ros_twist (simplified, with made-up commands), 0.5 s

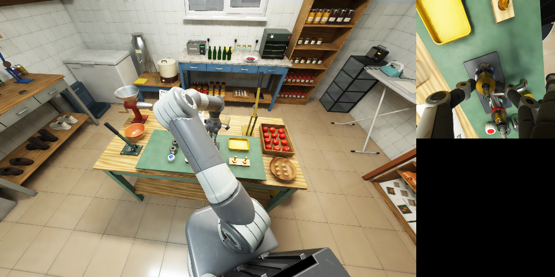R 600 -107 167, -3 3 -100, -69 72 4, 37, tips 0 -31 175, 30 123 158, 0 29 178, -30 123 159. Base. Head -19 49. Camera 14 131 895, 62 -21 -75, -33 -94 0

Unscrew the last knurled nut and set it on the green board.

twist: {linear: {x: 0.000, y: 0.000, z: 0.000}, angular: {x: 0.00, y: 0.01, z: 1.51}}
gripper: {position: 0.020}
thumb: {thumb_x: 0.000, thumb_y: 0.015, thumb_z: -0.005}
index: {index_x: 0.000, index_y: -0.022, index_z: 0.014}
middle: {middle_x: 0.000, middle_y: -0.018, middle_z: -0.008}
ring: {ring_x: 0.000, ring_y: -0.027, ring_z: 0.018}
cmd_vel: {linear: {x: 0.000, y: 0.000}, angular: {z: 0.000}}
head: {pan: 0.00, tilt: 0.00}
